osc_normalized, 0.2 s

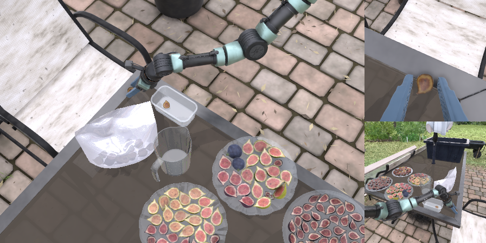R 556 -407 19, 20 -52 -83, -94 -35 0, 37. Camera 1123 333 1442, -35 -32 -88, -60 80 -5

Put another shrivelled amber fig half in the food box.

[0.004, -0.002, -0.010, 0.000, 0.000, 0.000, 0.08]
